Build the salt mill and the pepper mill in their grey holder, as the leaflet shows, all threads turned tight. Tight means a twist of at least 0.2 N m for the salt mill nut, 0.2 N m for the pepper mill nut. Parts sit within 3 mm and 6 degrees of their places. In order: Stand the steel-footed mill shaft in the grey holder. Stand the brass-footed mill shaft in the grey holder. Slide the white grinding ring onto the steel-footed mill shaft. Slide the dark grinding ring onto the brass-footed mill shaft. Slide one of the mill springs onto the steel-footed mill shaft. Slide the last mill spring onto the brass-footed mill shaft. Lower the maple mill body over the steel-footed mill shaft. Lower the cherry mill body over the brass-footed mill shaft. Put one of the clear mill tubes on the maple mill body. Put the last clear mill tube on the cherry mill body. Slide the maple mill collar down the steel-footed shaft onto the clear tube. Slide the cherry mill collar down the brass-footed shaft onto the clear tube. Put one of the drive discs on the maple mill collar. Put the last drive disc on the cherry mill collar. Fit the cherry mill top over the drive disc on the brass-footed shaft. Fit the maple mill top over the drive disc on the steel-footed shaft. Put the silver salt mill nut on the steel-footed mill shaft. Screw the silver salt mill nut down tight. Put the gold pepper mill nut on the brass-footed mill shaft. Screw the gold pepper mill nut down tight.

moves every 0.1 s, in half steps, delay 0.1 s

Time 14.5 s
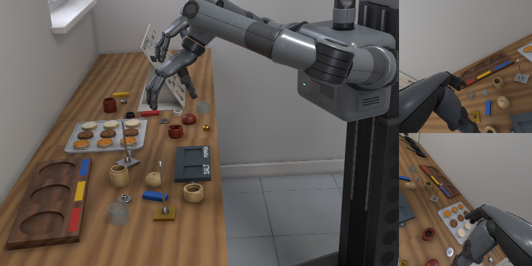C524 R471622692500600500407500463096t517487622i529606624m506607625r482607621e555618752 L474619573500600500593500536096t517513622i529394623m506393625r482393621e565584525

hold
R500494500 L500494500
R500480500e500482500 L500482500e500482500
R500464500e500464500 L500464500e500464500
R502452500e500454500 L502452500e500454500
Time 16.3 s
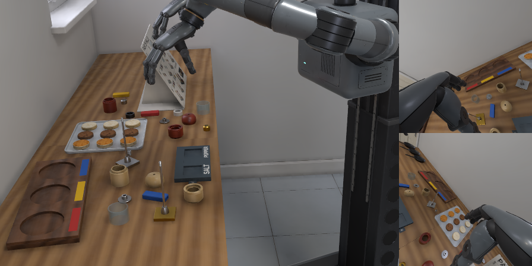C524 R471605692500600499407500464096t517487622i529606623m506607625r482607621e555601752 L474601573500600500593500536096t517513622i529394623m506393625r482393621e565567525

L498504522518498504500
L498504534528496504500e504508494
L498504544538494506500e506504494
L498500552546492506500e508512490
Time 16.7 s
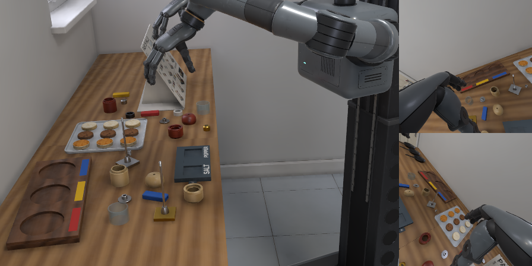C524 R470605692500600499407500463096t517487622i529606624m506607625r482607621e555601752 L474602580497599517593496538096t517513622i529394623m506393625r482393621e566569524

L498494558554490506500e508518488
L498486566564488504500e510520486
R500500498 L500476568574484502500e512522484
L500464564582480498500e514526482
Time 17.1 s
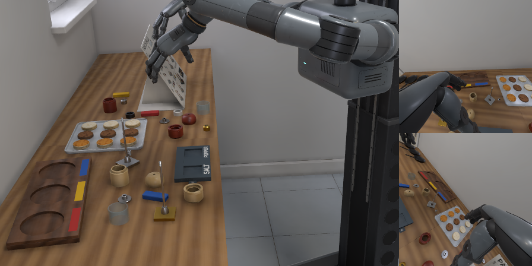C524 R470605692500600499407500464096t517487622i529606623m506607625r482607621e554601752 L473600595491583556590483541096t517513622i529394623m506393625r482393621e568573521

L500450558590476494500e516528482
L498436546598472490500e518528482
L494426530606468484500e522528480
L490416506612466478500e522534480
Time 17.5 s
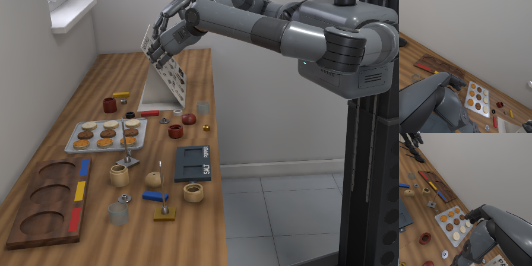C524 R471605692500600499407500463096t517487622i529606623m506607625r482607621e554601752 L472586608479530593580450534096t517513622i529394623m506393625r482393621e572578517

L484412480618466474500e522534482
L478416454622466470500e524534482
L474424428626464466500e524530484
L472436404630464464500e526530482
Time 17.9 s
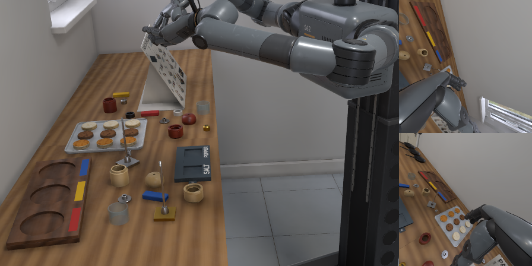C524 R471605692500600499407500463096t517487622i529606623m506607625r482607621e554601752 L467565601453457577561421493096t517513622i529394623m506393625r482393621e576585514

L472452380632464464500
L474476356636460464500
L480498340638458464500
L488524334636458464500
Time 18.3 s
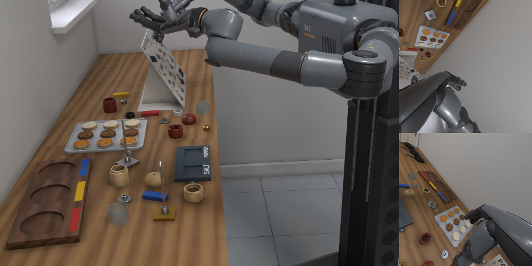C524 R471605692500600499407500463096t517487622i529606623m506607625r482607621e555601752 L461556571424434498551443436096t517513622i529394623m506393625r482393621e582590511

L500546336636460466500
L514562344632460468500e530530490
L528576360628458470500
L542586376626456474500
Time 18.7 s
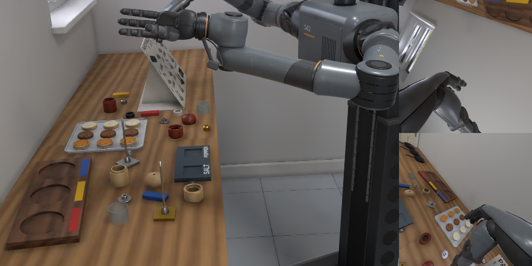C524 R470605692500600499407500463096t517487622i529606623m506607625r482607621e555601752 L461568534425494434566503425096t517513622i529394623m506393625r482393621e589595508

L552586396620456478500
L560584416614456480500
L564580434608454482500
L568572452602454484500
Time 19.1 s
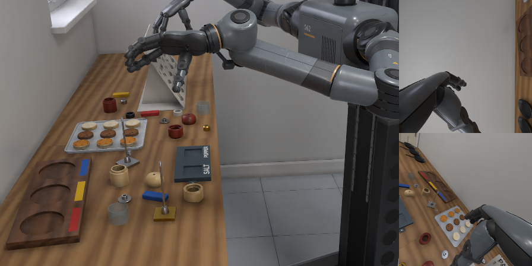C524 R470605692500600499407500463096t517487622i529606623m506607625r482607621e555601752 L474590513453565440588539472096t517513622i529394623m506393625r482393621e598599507

L568558464594454486500
L566544474586454488500
L560530480578456490500
L554516482570460492500
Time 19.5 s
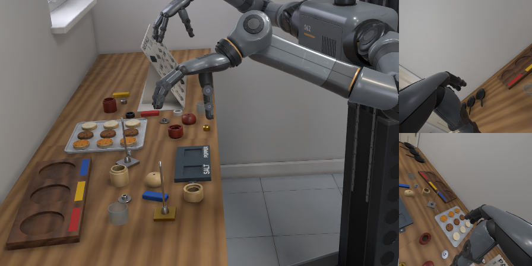C524 R471605692500600499407500463096t517487622i529606623m506607625r482607621e555601752 L489603508474595485591530529096t517513622i529394623m506393625r482393621e606601506

L546506484560462496500e530498498
L538498484550466498500e528494498
L532492486542472500500e524498500
L526490488534476500500e518498500
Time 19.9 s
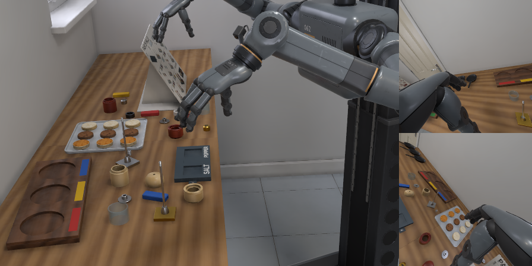C524 R471605692500600499407500463096t517487622i529606623m506607625r482607621e555601752 L499604505475595521579507561096t517513622i529394623m506393625r482393621e612601506

L520490492526480500500e516498500
L514494494518486500500e512500500
L508494496512492500500e506500500
L504496498e502500500
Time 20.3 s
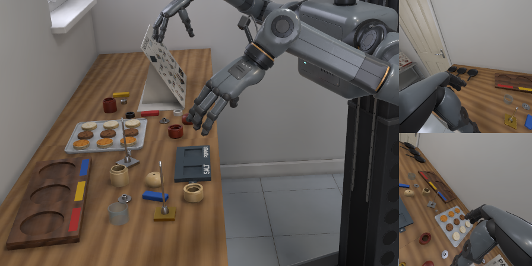C524 R471605692500600499407500463096t517487622i529606623m506607625r482607621e555601752 L502602504471590534570496571096t517513622i529394623m506393625r482393621e615601506

Le502500500
L500500500500500500500
hold
hold
Rm500499500
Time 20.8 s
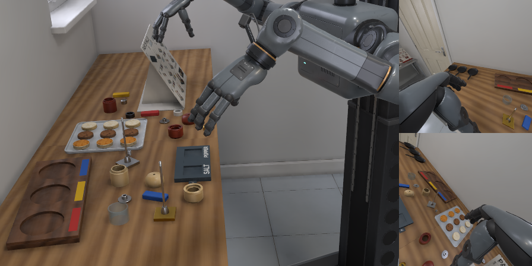C524 R471605692500600499407500464096t517487622i529606623m506607625r482607621e555601752 L503601504471589535570495571096t517513622i529394623m506393625r482393621e615601506

Rm500485500r501492501
Rm500453486r503463497
Ri500499500m500445466r505438472
Rm500458454r504447451
Rm500482465r501473456
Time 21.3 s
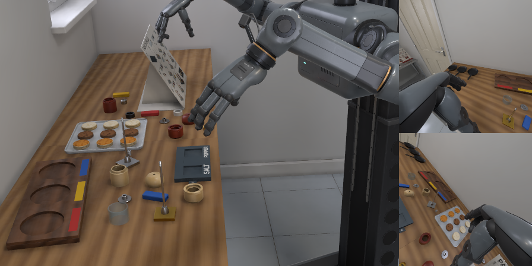C524 R471605692500600499407500463076t517487622i529605624m506554601r487554606e555601752 L503601504471589535570495571096t517513622i529394623m506393625r482393621e615601506

Rr500494476
hold
Rr500500494
R504510498498498500500t500505502i499490502
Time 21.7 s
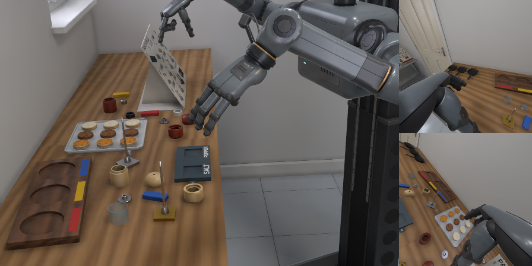C524 R471605692500600499407500463071t517487622i529605624m506544576r487539571e555601752 L503601504471589535570495571096t517513622i529394623m506393625r482393621e615601506

R508528494496496498500t500511502i498484502
R514556486494494496500i499485501
R518580480492490496500t500510500i499489499
R518594470490486494500t500511500i499490500
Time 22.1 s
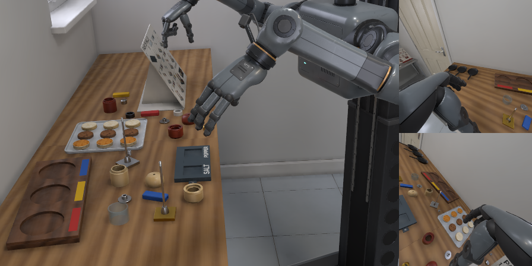C524 R473613689502600496408500460052t517497624i527589625m506544575r487540567e559608752 L503601504471589535570495571096t517513622i529394623m506393625r482393621e615601506

R512596458490484494500t500511500i499488500e522526500
R500590446490482494500t500512500i499488500
R486582438488480492500t500510500i499488500
R464570434488482494500t500509500
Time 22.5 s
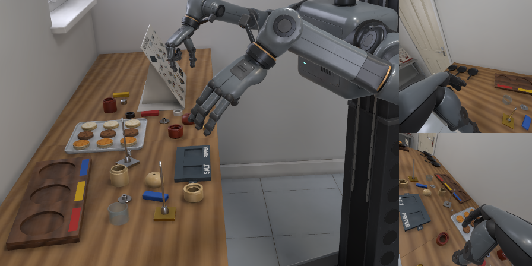C524 R475633679508599489414501449032t517511624i526574625m506544575r487540567e559611751 L503601504471589535570495571096t517513622i529394623m506393625r482393621e615601506

R440558440488486494500t500508500i500495500
R424548446488490494500t500508500i500496500
R412542448488494494500i500499500e412516456
R412542446488498494500t500507498i499490497m500500498r500500499e414542442
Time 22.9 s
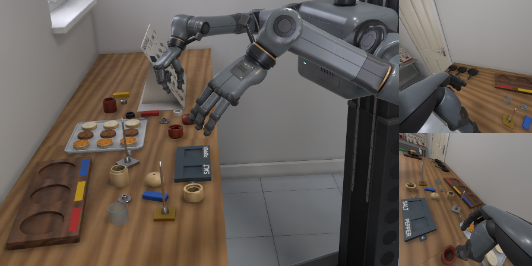C524 R462646667515597482420501441018t517521624i525567625m506544575r487540567e542610745 L503601504471589535570495571096t517513622i529394623m506393625r482393621e615601506

R418542438488500494500t500502500i500499500m500500499r500501500
R424544432490502494500t500503500i500498500
R432546426490506494500t501512497i499490497m500500498r500500498
R436550422490508494500t500501500i500502500m500500501r500499500
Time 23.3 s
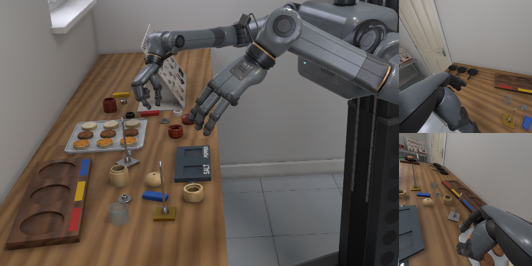C524 R445655653520595475420501440012t517525623i525563625m506544574r487541567e526620730 L503601504471589535570495571096t517513622i529394623m506393625r482393621e615601506

R438550420488508496500t499499501
R438548422488508496500t499495502r500500501
R440548426490508496500
R448542438492508496500
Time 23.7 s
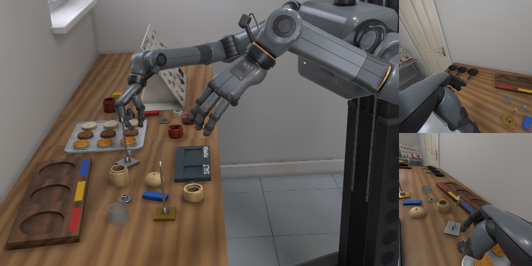C524 R432666636523591466417501445011t517527624i525565624m506544575r487540567e516627711 L503601504471589535570495571096t517513622i529394623m506393625r482393621e615601506

R464536456494506498500
R478524474496504500500 L502500500
R492514492498502500500
R498504500
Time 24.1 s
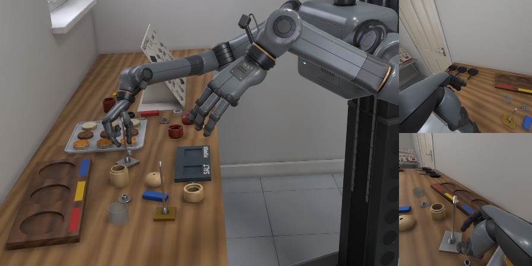C524 R425673628524589462415500447012t517526624i525566625m506544575r487540567e513629702 L503602504471589535570495571096t517513622i529394623m506393625r482393621e615601506

R500502502
hold
hold
hold
R504508494
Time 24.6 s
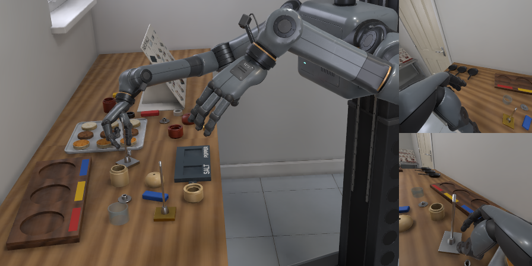C524 R425674628524589461415500447012t517526624i525566625m506544575r487540567e513629702 L503602504471589535570495571096t517513622i529394623m506393625r482393621e615601506

R508516486
R512522478
R514520478
R512514482
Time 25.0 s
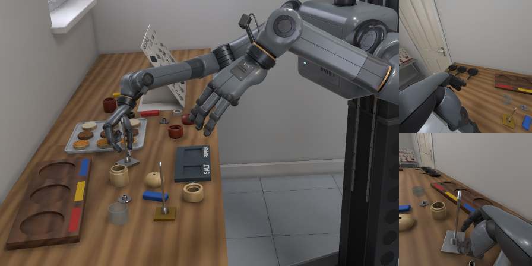C524 R427677625524589462415500447012t517526624i525566625m506544575r487540567e514631701 L503601504471589535570495571096t517513622i529394623m506393625r482393621e615601506

R508508488
R504502494
R502500498
hold
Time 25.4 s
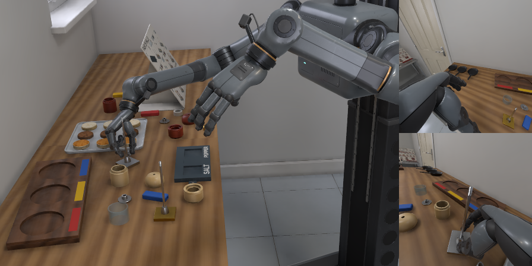C524 R428679622524589461415500447012t517526624i525566625m506544575r487540567e514632700 L503601504471589535570495571096t517513622i529394623m506393625r482393621e615601506

R500500500
Rt506504500i500497500
Rt506505500i500495498
Rt505506500i499495498
Rt502506500i499495499
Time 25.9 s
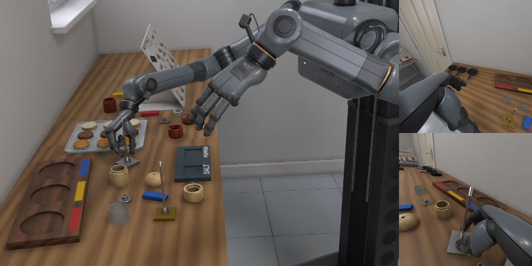C524 R428679622524589461415500447005t522531624i525561623m506544575r487540567e514632700 L503601504471589535570495571096t517513622i529394623m506393625r482393621e615601506

Rt502507499i500495498
Rt502507499i500495498
Rt501508498i499495498
Rt501507499i500495498
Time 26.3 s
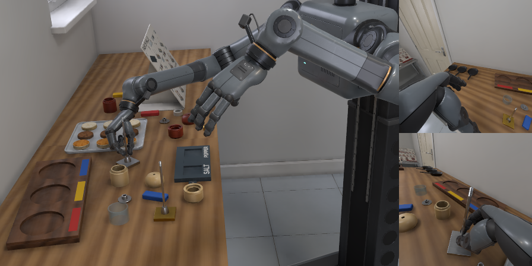C524 R428679622524589462415500447000t524537623i524557622m506544575r487540567e514632700 L503602504471589535570495571096t517513622i529394623m506393625r482393621e615601506

Rt501508498
Rt501508498
Rt501511497
Rt501511496
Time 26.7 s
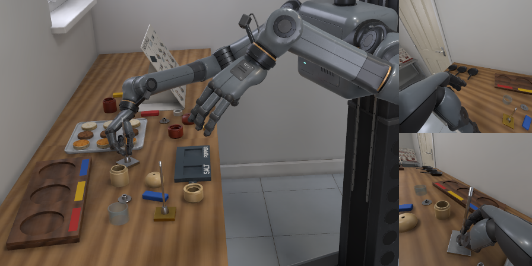C524 R428679622524589461415500447000t524540623i525558622m506544575r487540567e514632700 L503601504471589535570495571096t517513622i529394623m506393625r482393621e615601506

Rt501512496
hold
R500496500
R500492500
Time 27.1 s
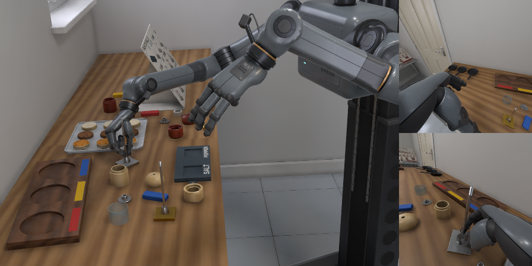C524 R428679622524589462415500447000t524541623i525559622m506544575r487540567e514632700 L503602504471589535570495571096t517513622i529394623m506393625r482393621e615601506

R500482500
R500470500500498500500
R504456500500492500500
R510444498498488500500
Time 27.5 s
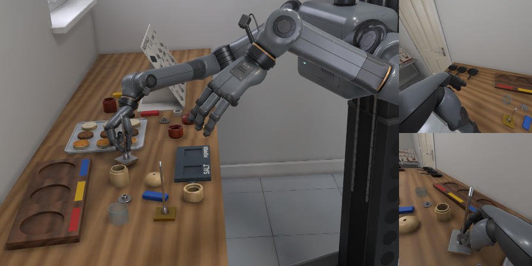C524 R429673622525589462416500445000t524542623i525559622m506544575r487540567e513630701 L503602504471589535570495571096t517513622i529394623m506393625r482393621e615601506

R524442498498482500500
R540448496500478500500
R562464496500474500500
R578476494500472500500e514498536
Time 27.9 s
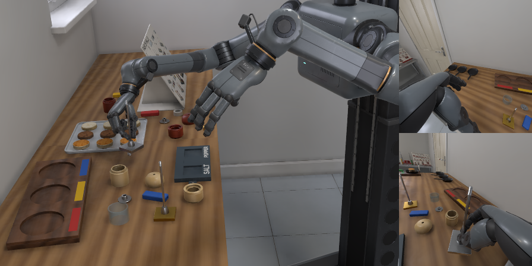C524 R437663621530589466426500433000t524542623i525559622m506544575r487540567e514628706 L503602504471589535570495571096t517513622i529394623m506393625r482393621e615601506

R592488492500472500500e520502540
R600494490500472498500
R602498488500470498500
R598498484500470500500
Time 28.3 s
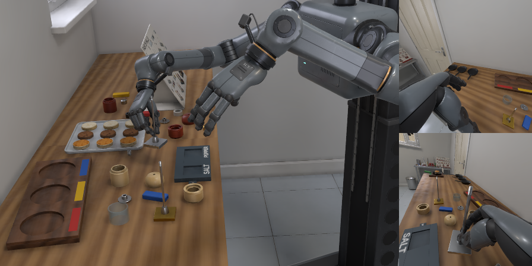C524 R458661620536589474442500419000t524542623i525559622m506544575r487540567e519629714 L503601504471589535570495571096t517513622i529394623m506393625r482393621e615601506

R590500474498472498500
R578500462500472498500
R564502444500472498500
R548504434500472500500
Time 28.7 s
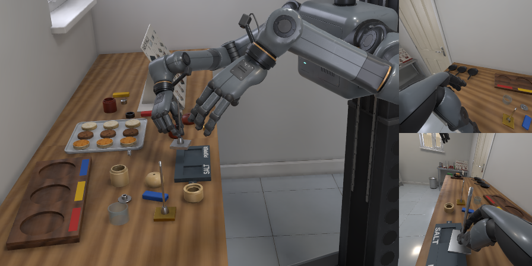C524 R476662612541589482460500408000t524542623i525559622m506544575r487540567e519631713 L503601504471589535570495571096t517513622i529394623m506393625r482393621e615601506

R532514436500476500500
R518522444500480500500
R510528462498486500500
R504530478498492500500
